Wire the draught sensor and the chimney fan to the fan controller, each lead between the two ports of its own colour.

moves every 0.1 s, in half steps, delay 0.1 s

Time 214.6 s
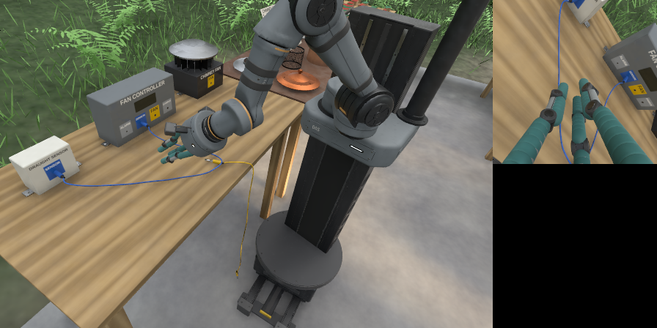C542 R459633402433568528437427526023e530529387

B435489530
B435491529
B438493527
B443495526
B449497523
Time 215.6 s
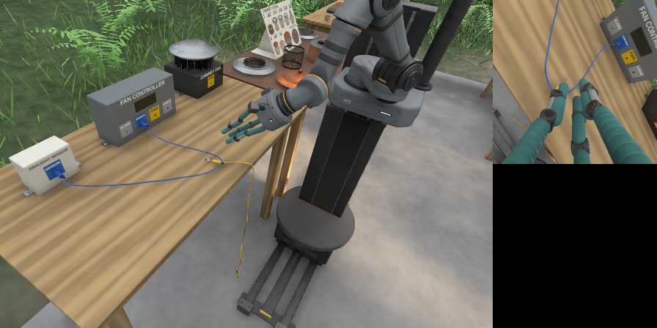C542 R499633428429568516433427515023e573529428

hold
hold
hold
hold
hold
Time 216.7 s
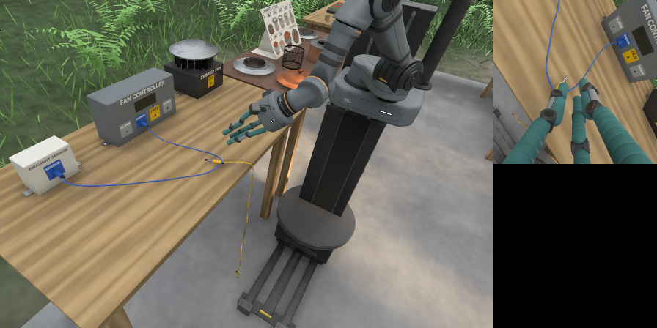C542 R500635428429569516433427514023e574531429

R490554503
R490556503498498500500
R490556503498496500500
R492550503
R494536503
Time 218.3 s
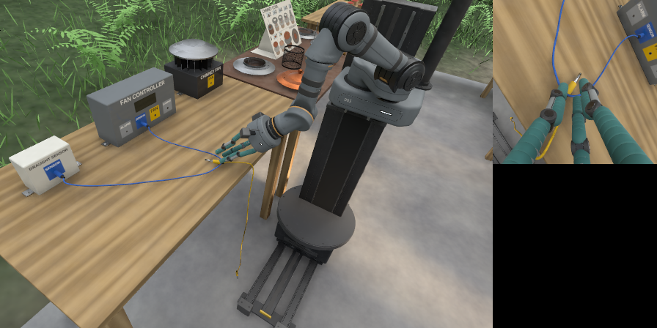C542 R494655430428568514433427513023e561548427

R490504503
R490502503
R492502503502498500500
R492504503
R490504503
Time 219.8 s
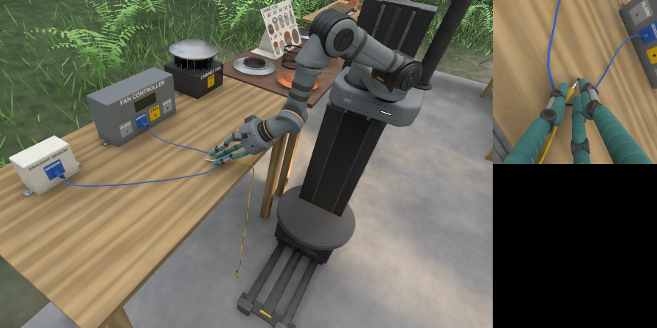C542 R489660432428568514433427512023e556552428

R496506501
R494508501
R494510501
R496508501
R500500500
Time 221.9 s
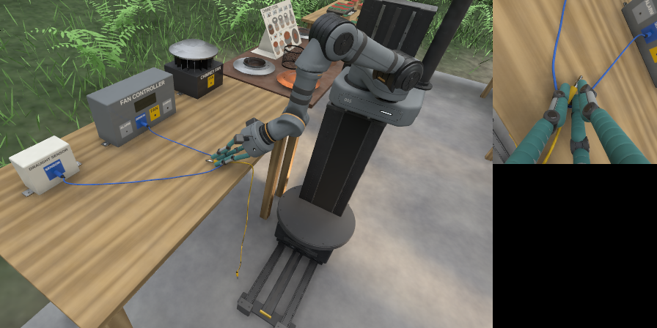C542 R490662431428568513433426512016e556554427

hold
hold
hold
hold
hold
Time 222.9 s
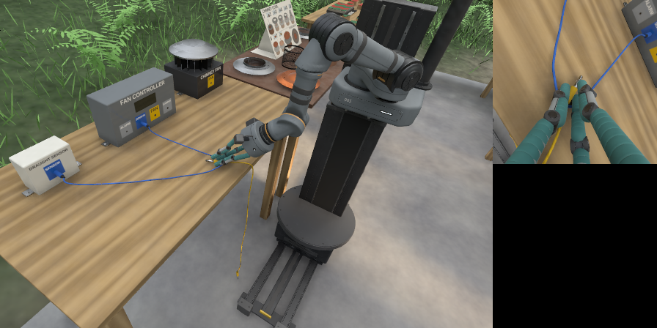C542 R490662431428568513433426512016e556554427

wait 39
R498500502
R498494502
R496480503500502500500
R493468505500504500500
R484454514500506498500
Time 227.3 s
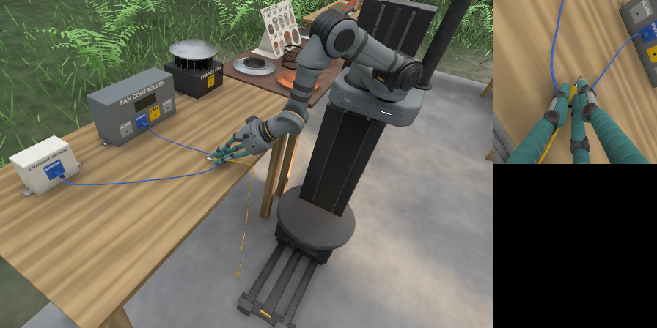C542 R489659432428568514433427513016e557553428

R473448524499508496500
R457450538497512494500
R444458550497514494500
R433470559499514494500
R428482562499514494500
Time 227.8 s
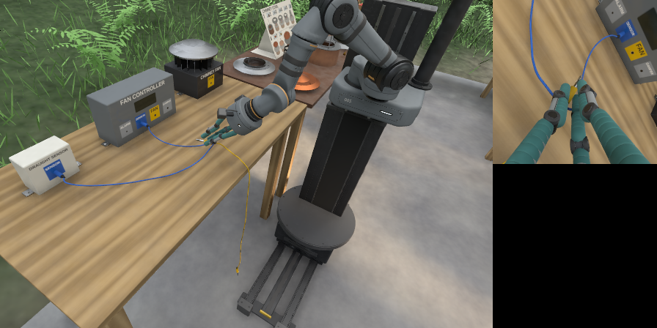C542 R479646442433571521432430521016e555542434

R426494562498514498500
R426502562498514500500
R427508560501514504500
R427512560503514508500
R427514558505514509500
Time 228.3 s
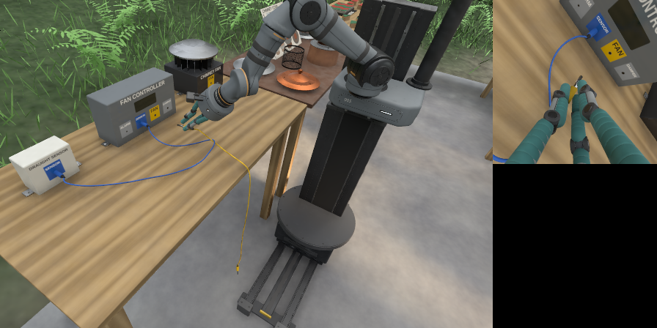C542 R458646459437572530435431531016e539544444

R431516556505514507500
R438516547503512506500
R447514539501508506500
R459510528501504504500
R472506518500502502500
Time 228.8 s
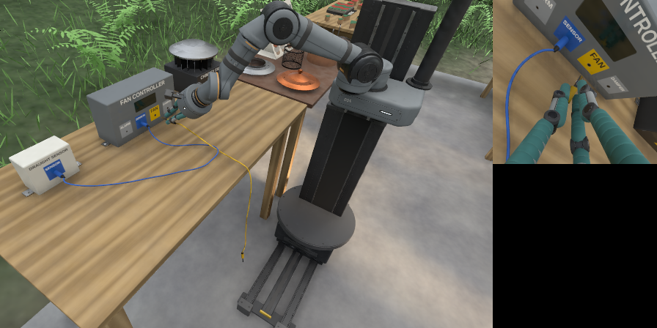C542 R441651472438568539442426536016e526555450

R483504510
R491502505
R496500503
hold
R500500500
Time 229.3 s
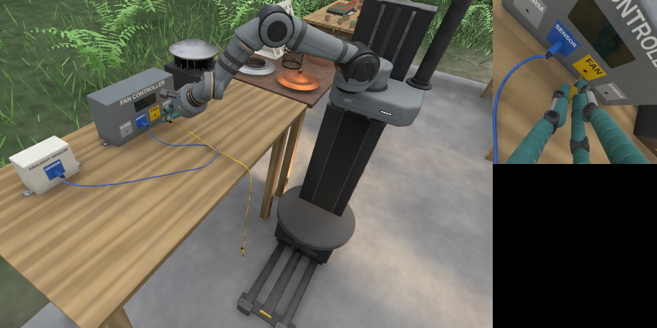C542 R438651474437567539443426536016e523558452

hold
hold
hold
hold
hold
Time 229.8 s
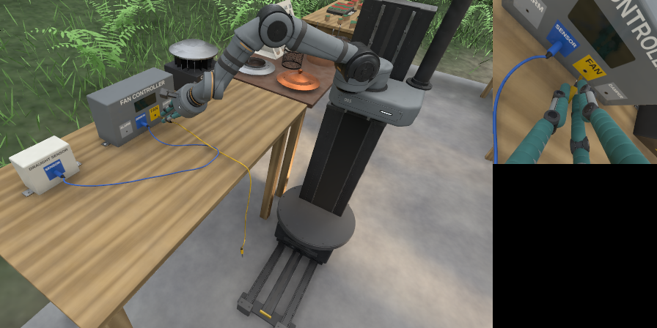C542 R438651474437567539443426536016e523558452

hold
hold
hold
hold
hold
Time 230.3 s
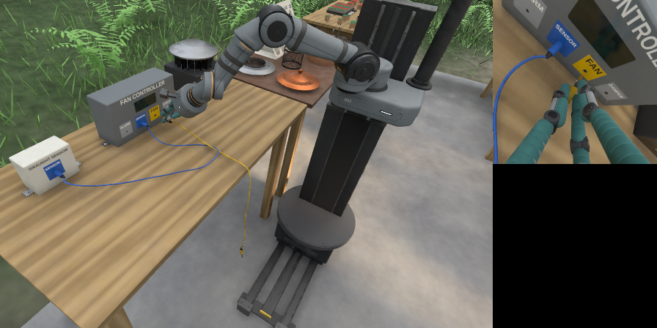C542 R438651474437567539443426536016e523558452

hold
hold
hold
hold
hold
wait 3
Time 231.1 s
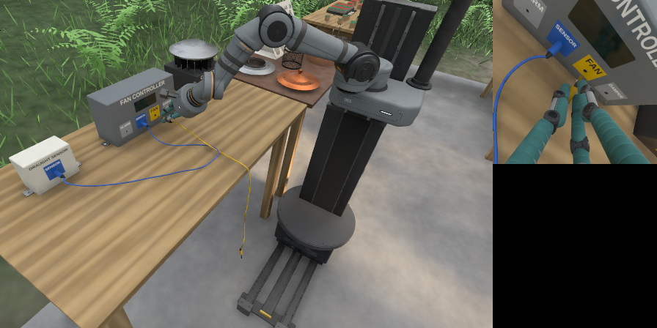C542 R438651474437567539443426536016e523558452

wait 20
R498500502
R494500503500502500500
R493502505
R491502505
R491500507
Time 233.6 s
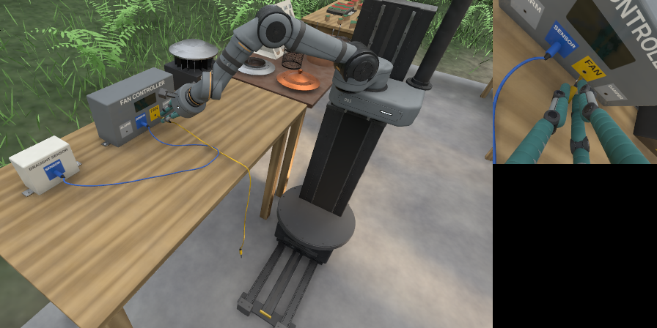C542 R437652475438568540443426536016e523559452

R493498505
R493500505
R491500505
R489500506
R489500506
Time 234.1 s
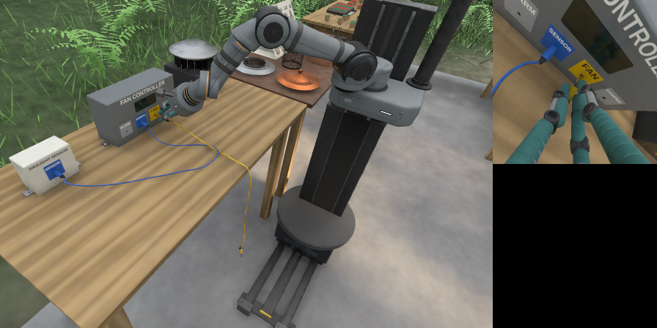C542 R434651477438567540443426536016e521559454

R491500505
R491500505
R489500506
R489500506
R493500505
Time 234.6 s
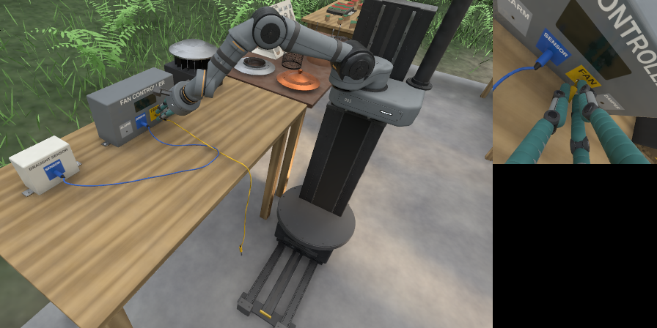C542 R432652478438568540443426537016e519561455

hold
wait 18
R498500500
R502500500500500500510
R502500500500500500506
hold
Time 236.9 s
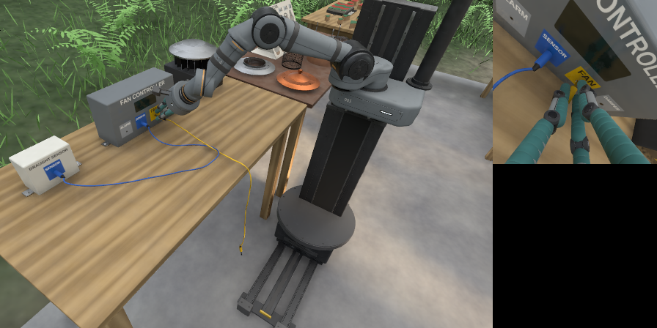C542 R432652478438568540443426536017e519561456

hold
hold
R504502497
R509502495500498500500
R515500490500496500500
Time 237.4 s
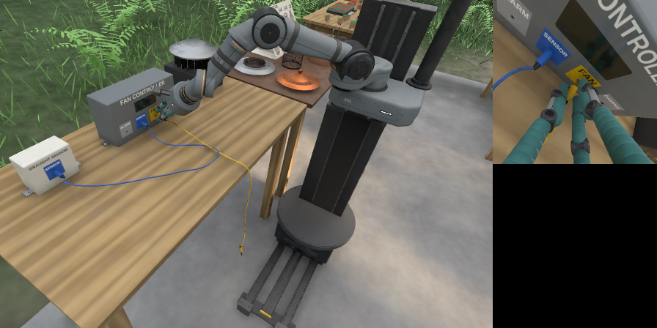C542 R432652478438568540443426536022e519561455

R519500489500496500500
R517500490500496500500
R511500492
R505500495500498498500
hold
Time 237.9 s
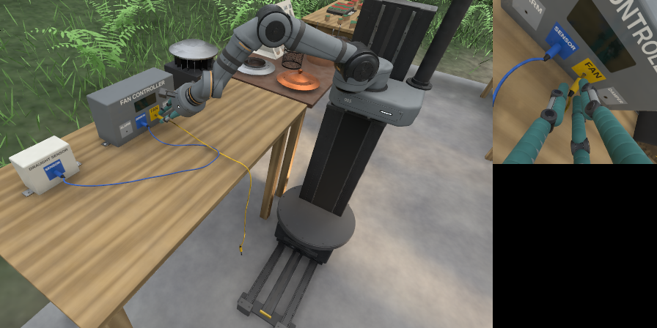C542 R436652475437568537442426534022e522559454

R500502502
hold
R500500500
hold
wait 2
R500500500500500500479
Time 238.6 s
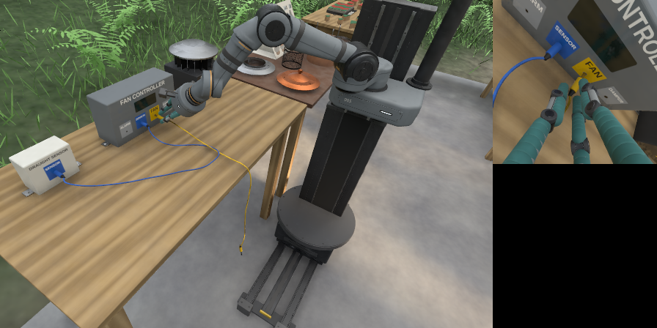C542 R436652475437568537441427534022e522558454

hold
hold
hold
hold
hold
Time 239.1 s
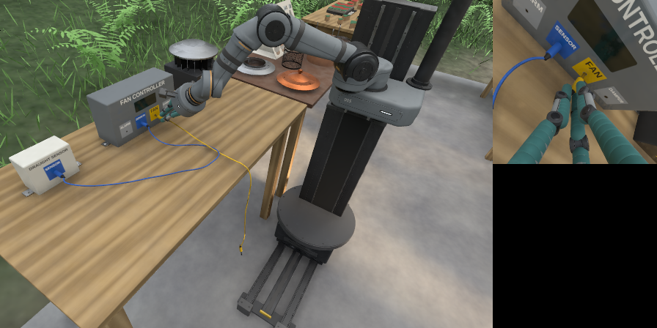C542 R436652475437568537441427534010e522558454

hold
hold
hold
hold
hold
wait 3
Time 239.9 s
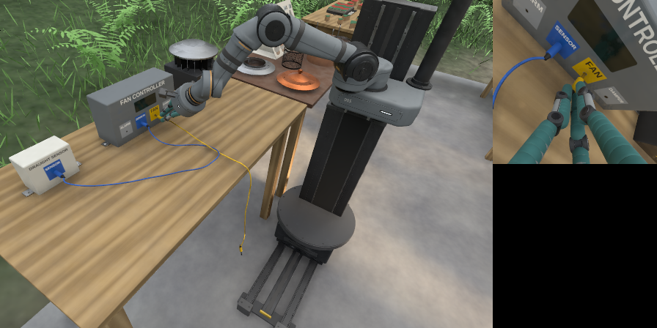C542 R436652475437568537441427534009e522558454

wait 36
R498500502
R495498505
R491498507500500502500
R487498508
R487498508
R485498510503500504500
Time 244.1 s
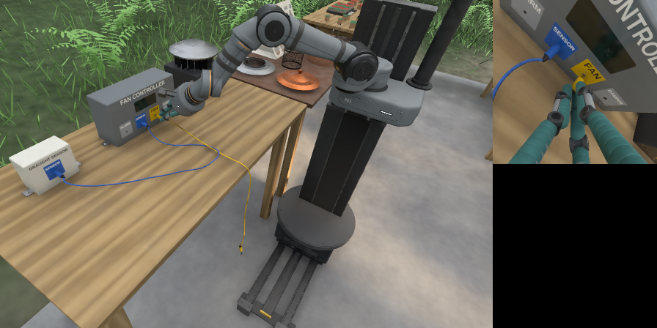C542 R435652476437568537441427534009e522559455

R481498513
R480496513503500506500
R476496515
R478496515
R478498515
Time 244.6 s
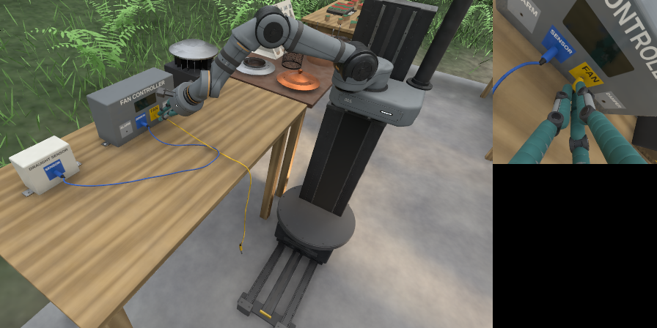C542 R434652477436567537442426534008e521560455

R478498513503500504500
R483510510
R481508511
R476508513
R472508516
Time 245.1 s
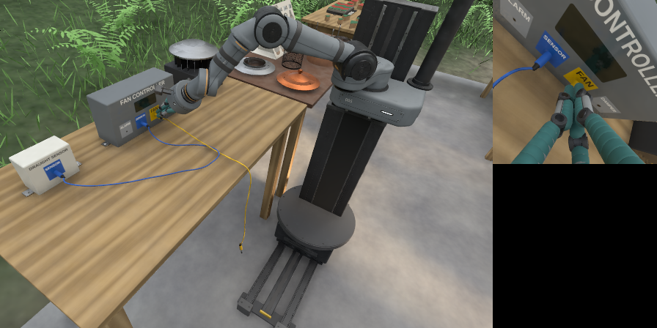C542 R432650478435566538443425533002e520560456

R468508518
R474514516
R496504501500500498510
R496504501499500496504
hold
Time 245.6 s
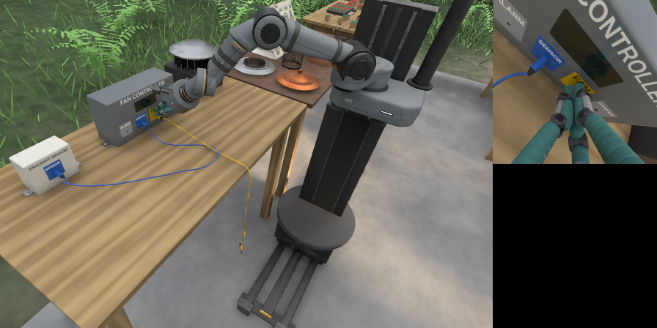C542 R429650480435565539444424533003e519561457

hold
hold
R496502501498498500495
R500498498498498500520
R505494495500500500500
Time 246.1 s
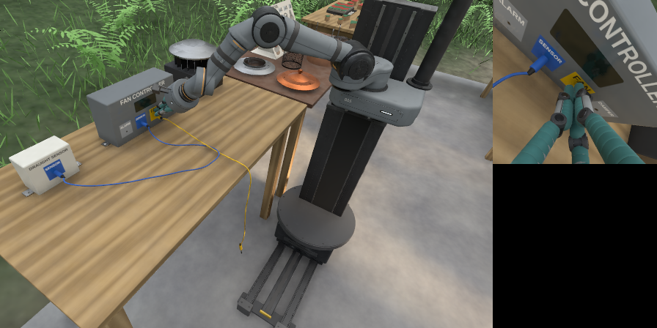C542 R430650480435566538443425533003e519560457

R511488492
R517486490
R517486490498500498500
R521490489496500497500
R521492489
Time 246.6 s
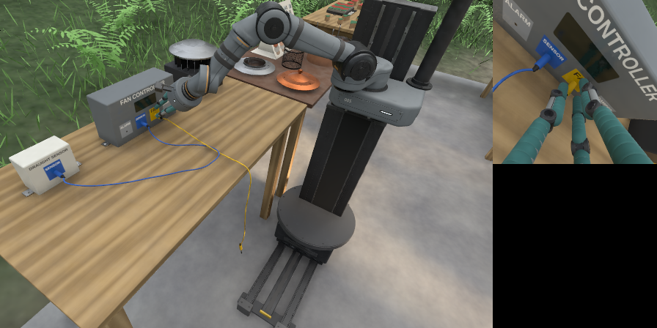C542 R433647478435566538443425533023e522557456

R517494490498500498500
R511496492
R504500497500500498500
hold
hold
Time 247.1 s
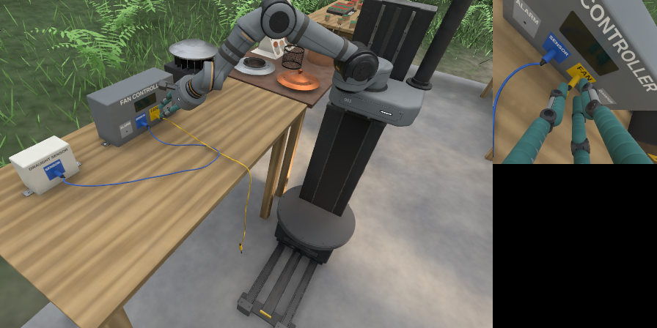C542 R436645475436568536441427535023e524553455

hold
R507496495502498500500
R515490488504496497500
R533476473507490495500
R553466461511486492500
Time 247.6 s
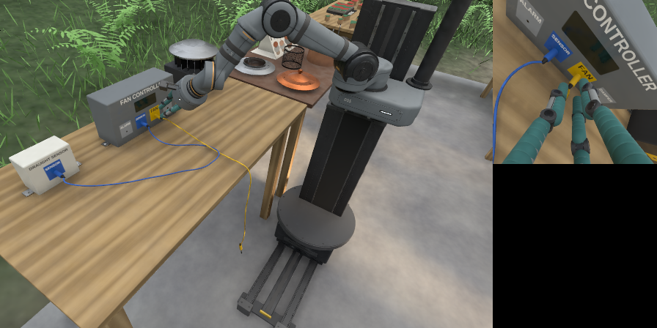C542 R438644474436568536440427533023e525552454

R566458449513484492500
R571456442515482492507
R573456442519482489500
R575458442519480489500
R577464439519478489500
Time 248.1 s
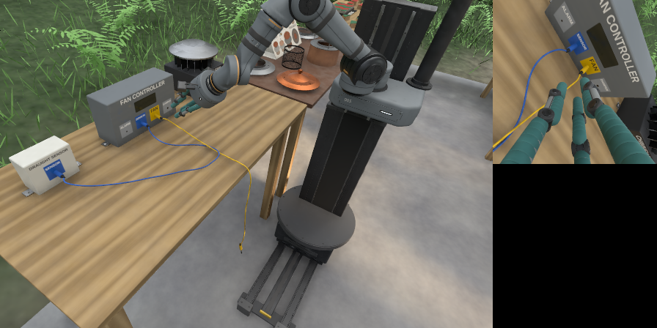C542 R455633460435568535431428513030e540538445

R577470439520478487500
R577476439520476487500
R575482440520474487500
R573488442522474487500
R571492444522474487500
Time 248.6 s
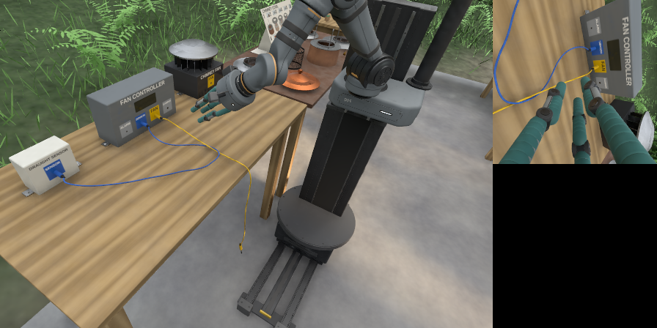C542 R476625443434568532425436483030e557528436

R569496444521474489500
R565498445521474489500
R565500445523474489500
R566502447521474489500
R564506449521472489500
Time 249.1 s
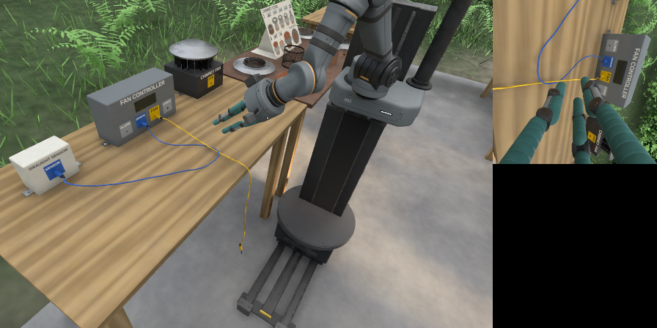C542 R495624428433569529428450452030e570524428

R562508451521472489500
R560510452521474489500
R558512454521474489500
R555518458521474489500
R551522461521474489500
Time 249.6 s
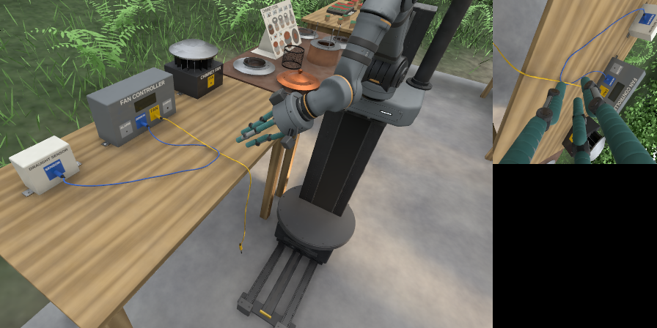C542 R512626414433570525440469426030e581524420

R548528463519472491500
R546534468519472491500
R543538474521472491500
R539544477521472489500
R534550481521474489500
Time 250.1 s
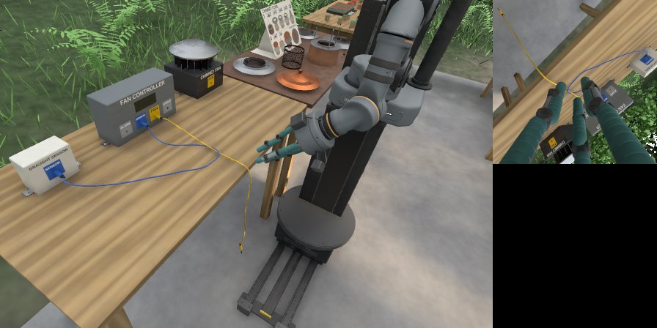C542 R526634405432571521461490409030e587528411

R530556486521474491500
R525562491519472491500
R523568493519472489500
R518576500521472489500
R515582504521472491500
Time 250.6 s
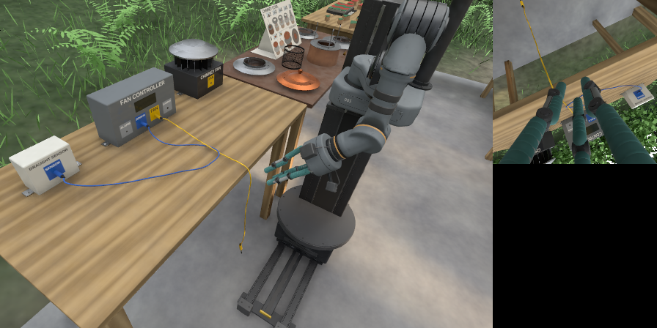C542 R534651402433572518486512402030e588540400

R511586509519472491500
R508588511519472489500
R506590513519472489500
R506590513519472491500
R506588513519472491500
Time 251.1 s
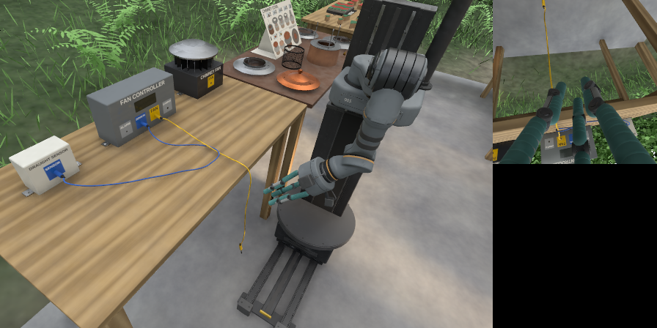C542 R537675404435574516514532406030e583561390

R504586516519472491500
R502584518519472491500
R504584518519472489500
R504580518519472491500
R501578520519470491500
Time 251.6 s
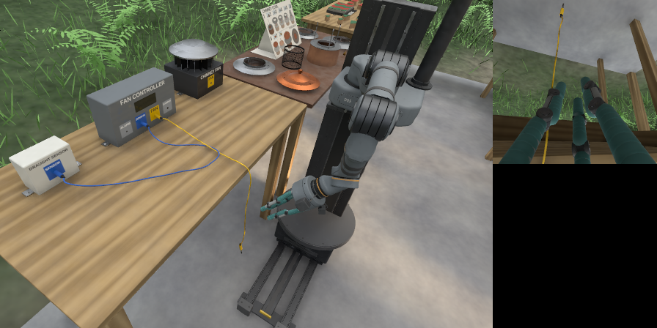C542 R538699409436576513540547421030e579586388

R501576520519470491500
R499574522519472491500
R499570522519470491500
R499570524519470491500
R497568525517470492500
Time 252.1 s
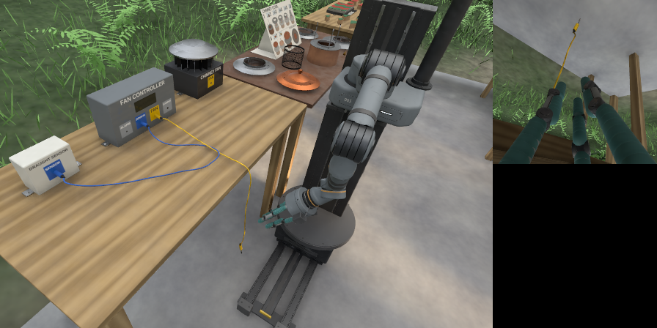C542 R538720415438578511562557446030e575606393

R497564525517470494500
R497564525517470494500
R497562525517472494500
R495558525517474494500
R497552521515476494500
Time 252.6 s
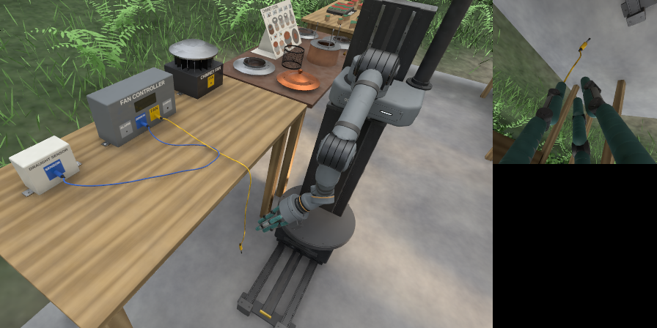C542 R537739422440580507576560476030e573623403

R498534514509484495500
R499518508504492497500
R500506502500496498500
hold
R500500500500500500500
